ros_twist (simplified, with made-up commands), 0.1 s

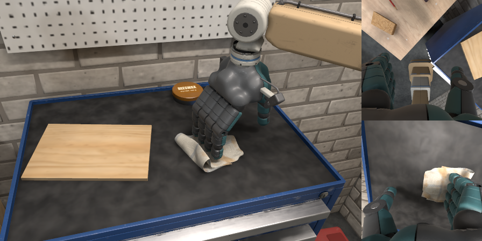R 386 -564 1004, -3 -5 -100, 53 84 -6, 139, tips 0 -84 181, 43 81 184, 14 81 184, -14 81 184, -43 81 184. L 655 -25 1133, 0 0 -100, 0 -100 0, 156, tips 0 97 180, 43 -93 183, 14 -93 183, -14 -93 183, -43 -93 183. Camera 230 3 1456, 38 -70 -61, -87 -50 4

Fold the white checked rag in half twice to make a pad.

right_twist: {linear: {x: 0.001, y: 0.003, z: -0.016}, angular: {x: 0.00, y: 0.00, z: 0.00}}
right_gripper: {position: 0.140}
right_thumb: {thumb_x: 0.000, thumb_y: 0.000, thumb_z: 0.000}
right_index: {index_x: 0.000, index_y: 0.000, index_z: 0.000}
right_middle: {middle_x: 0.000, middle_y: 0.000, middle_z: 0.000}
right_ring: {ring_x: 0.000, ring_y: 0.000, ring_z: 0.000}
right_little: {little_x: 0.000, little_y: 0.000, little_z: 0.000}
left_twist: {linear: {x: 0.000, y: 0.000, z: 0.000}, angular: {x: 0.00, y: 0.00, z: 0.00}}
left_gripper: {position: 0.156}
left_thumb: {thumb_x: 0.000, thumb_y: 0.000, thumb_z: 0.000}
left_index: {index_x: 0.000, index_y: 0.000, index_z: 0.000}
left_middle: {middle_x: 0.000, middle_y: 0.000, middle_z: 0.000}
left_ring: {ring_x: 0.000, ring_y: 0.000, ring_z: 0.000}
left_little: {little_x: 0.000, little_y: 0.000, little_z: 0.000}
